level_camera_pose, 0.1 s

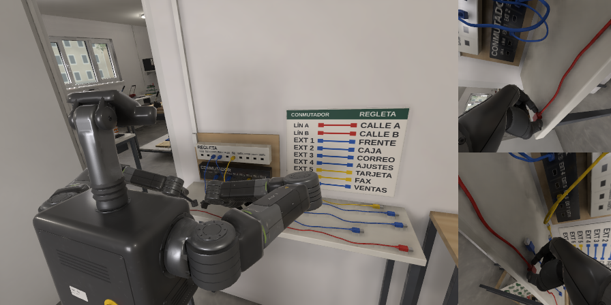R 39 592 767, 49 84 -23, 43 -1 90, 6, tips 14 33 124, 15 64 126, 6 44 74, -10 40 66, -22 39 60. L -303 592 915, -50 84 21, -38 1 -92, 6, tips 15 -32 124, 15 -62 126, 6 -44 74, -10 -40 66, -21 -40 59. Base. Camera 1456, -4 36 93, 99 10 0
R510648442549584477543499590006t500500500i500500500m500500500r500500500l500500500 L424648479450584521462501408006t500500500i500500500m500500500r500500500l500500500 B500500500

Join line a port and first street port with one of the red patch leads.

R510648441549584477543500590000t501506498i502490497l501500499 L424648478450584521462500408001t500498500i500503499l499500500
